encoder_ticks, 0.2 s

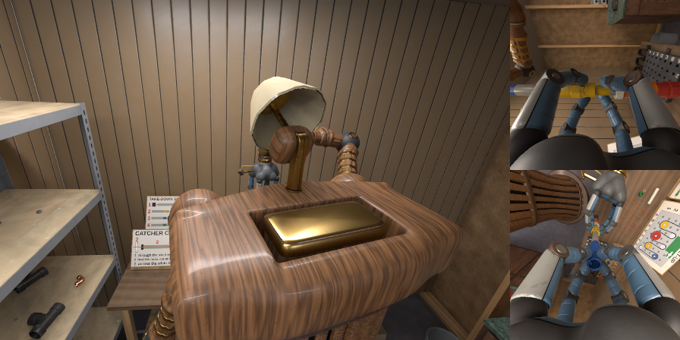R joints 42 110 -66 131 122 -93 134, 415 -76 591, -2 1 -100, 78 -63 -2, 21, tips 0 -21 177, 18 0 178, -1 20 178, -20 -1 178. L joints 83 22 -104 119 108 -76 -24, 416 -72 356, -27 -96 1, -68 18 -71, 35, tips 0 26 178, 31 0 177, -2 -29 178, -23 -1 178. Torso joints 531. Base. Camera -453 298 1127, 86 -33 -39, -33 -94 5
2527,3305,1298,3543,3435,993,3570,21,0,-21,177,18,0,178,-1,20,178,-20,-1,178,2988,2296,866,3398,3273,1187,1779,35,0,26,178,31,0,177,-2,-29,178,-23,-1,178,531,0,0,2048

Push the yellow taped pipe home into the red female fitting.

2528,3305,1298,3544,3434,993,3571,23,0,-22,177,20,0,178,-1,22,178,-22,-1,178,2988,2296,866,3398,3272,1188,1782,20,-1,16,173,24,-6,174,1,-19,173,-10,7,170,531,0,0,2048
